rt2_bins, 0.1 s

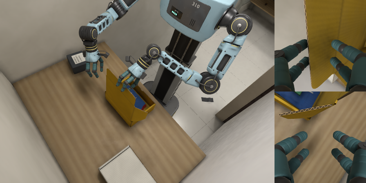R 510 -216 249, 17 35 -92, 88 37 30, 43, tips 18 -30 131, 19 30 131, -19 30 131, -19 -30 131. L 512 -16 330, 73 -10 -67, -66 10 -74, 37, tips 19 27 131, 19 -27 131, -19 -27 131, -19 27 131. Base. Camera 902 279 1129, -45 -25 -86, -65 75 12

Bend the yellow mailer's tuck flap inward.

0 128 128 128 128 128 128 156 128 128 128 128 128 128 128 128 128 128 128 128 125 128 128 128 127 128 187 128 127 128 128 129 128 128 129 128 128 127 128 128 128 128
